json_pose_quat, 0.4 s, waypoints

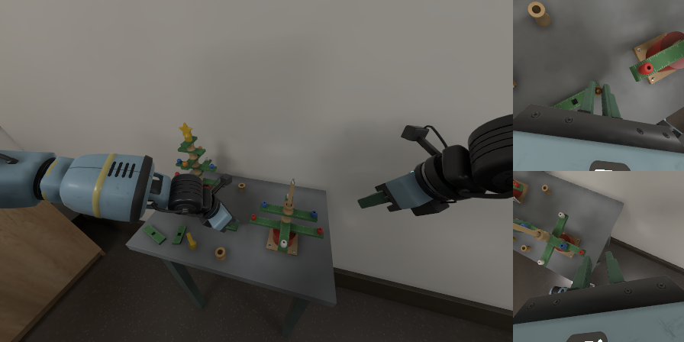R 464 -254 1015, 46 20 -87, 39 -92 0, 26. L 537 71 843, 30 -40 -87, -80 -60 0, 13. Base. Head 0 38. Camera 209 0 1299, 79 0 -62, 0 -100 0
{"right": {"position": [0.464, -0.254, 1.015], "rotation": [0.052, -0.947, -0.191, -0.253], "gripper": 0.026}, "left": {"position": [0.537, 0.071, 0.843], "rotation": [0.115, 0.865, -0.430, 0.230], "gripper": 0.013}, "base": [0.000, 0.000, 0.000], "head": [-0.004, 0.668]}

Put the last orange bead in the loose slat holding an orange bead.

{"left": {"position": [0.537, 0.071, 0.834], "gripper": 0.000}}
